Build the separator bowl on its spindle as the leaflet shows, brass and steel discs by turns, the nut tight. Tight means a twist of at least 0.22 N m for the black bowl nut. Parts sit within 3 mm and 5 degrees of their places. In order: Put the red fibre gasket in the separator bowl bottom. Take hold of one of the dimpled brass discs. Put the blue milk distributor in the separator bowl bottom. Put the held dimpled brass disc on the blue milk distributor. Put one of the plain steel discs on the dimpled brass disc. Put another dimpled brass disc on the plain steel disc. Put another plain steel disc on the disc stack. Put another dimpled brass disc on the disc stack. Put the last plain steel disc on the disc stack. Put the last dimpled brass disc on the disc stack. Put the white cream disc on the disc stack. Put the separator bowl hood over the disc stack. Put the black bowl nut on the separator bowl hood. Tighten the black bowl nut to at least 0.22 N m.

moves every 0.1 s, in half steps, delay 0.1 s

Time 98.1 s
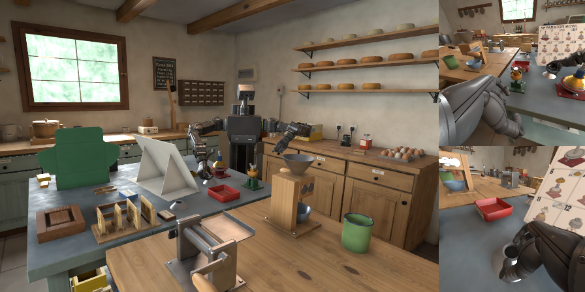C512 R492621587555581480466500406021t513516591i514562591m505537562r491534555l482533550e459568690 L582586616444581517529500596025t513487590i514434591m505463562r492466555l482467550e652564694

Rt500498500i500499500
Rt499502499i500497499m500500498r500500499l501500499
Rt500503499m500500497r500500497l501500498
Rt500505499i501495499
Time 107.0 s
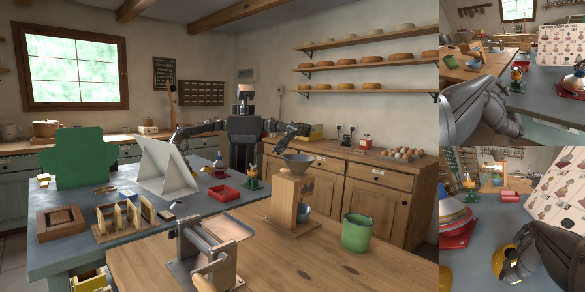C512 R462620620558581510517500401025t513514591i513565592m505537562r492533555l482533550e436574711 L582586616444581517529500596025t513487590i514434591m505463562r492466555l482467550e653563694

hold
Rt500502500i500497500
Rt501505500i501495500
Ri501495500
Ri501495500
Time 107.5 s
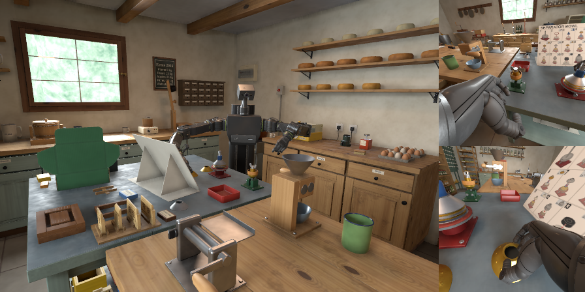C512 R462621620558581510517500401022t513515591i513563592m505537562r492533555l482533550e436574711 L582586616444581517529500596025t513487590i514434591m505463562r492466555l482467550e653563694

Rt500500499i500495500
Rt499498499i500498499
Rt499502499i500496498m500500498r500501498l501501498
Rt500503499m500500497r500500497
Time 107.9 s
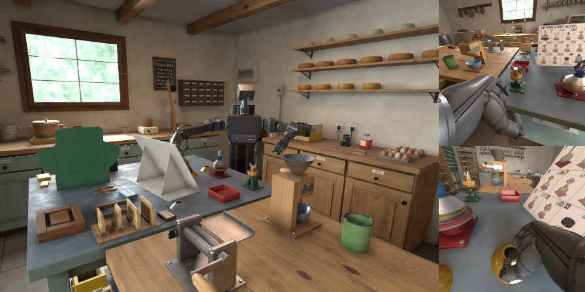C512 R462621620558581510517500401019t513516590i514559592m505537562r492533555l482533550e436574711 L582586616444581517529500596025t513487590i514434591m505463562r492466555l482467550e653563694

Rt501506499i501496499
Rt500503499i500497499m500500497r500500498l500500498
Rt500502499r500500498l500500498
Rm500500498
Rr500501499
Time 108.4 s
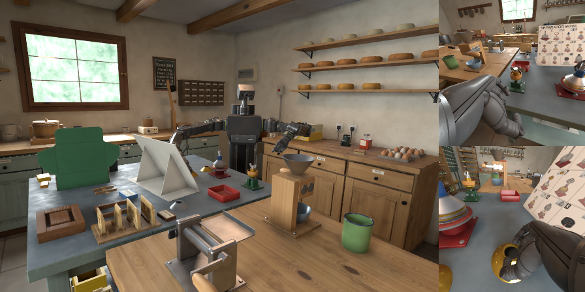C512 R462621620558581510517500401019t514517591i514559592m505537558r492534551l482534547e436574711 L582586616444581517529500596025t513487590i514434591m505463562r492466555l482467550e653563694

hold
R501498503
R502488501
R503474502
R503458502
R508444503e495470504
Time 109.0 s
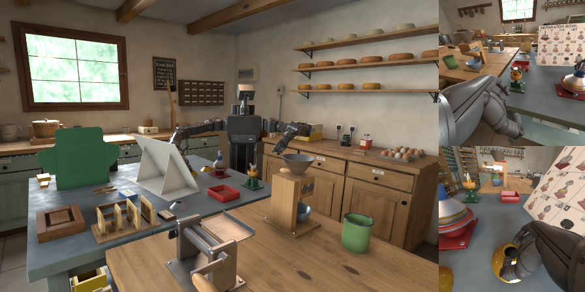C512 R462619620558581510517500401018t514518591i514560592m505537557r492535551l482534546e436573712 L582586616444581517529500596025t513487590i514434591m505463562r492466555l482467550e653563694

R522422503
R541400504498500499500
R557386505
R568382508i501496499
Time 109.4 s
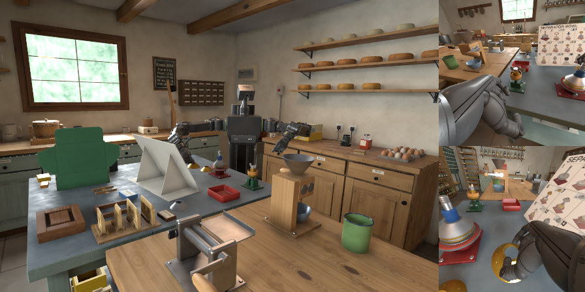C512 R465607620558581510517500401018t514518591i514560592m505537557r492535551l482534546e434567713 L582586616444581517529500596025t513487590i514434591m505463562r492466555l482467550e653564694

R573380507t500503499i501495499r499500499l500500499
R573380507m500500499e511448488
R576382506t500504499i501494498m500500498r500501498l500501498
R580390507
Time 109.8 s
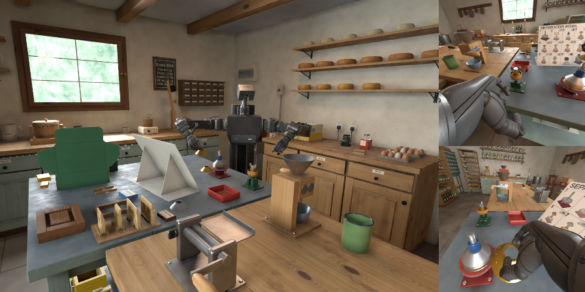C512 R479584621558581510517500401018t514518591i514559592m505537557r491534550l482534545e434559713 L582586616444581517529500596025t513487590i514434591m505463562r492466555l482467550e653564694

R594420509m500500498r500501498
R605456509m500500498l500501499
R602510510r499501498
R588550510e516504480
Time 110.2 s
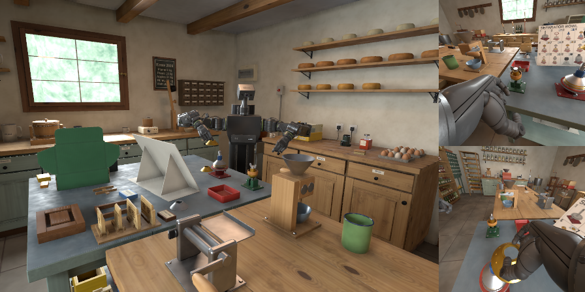C512 R496571622558581510517500401018t514518591i514559592m505537554r492536548l482535544e438552709 L582586616444581517529500596025t513487590i514434591m505463562r492466555l482467550e653563694

R558552508
R527530507t500506498i501493498m500501499l500500499
R507508505
Rt500504498i501495498
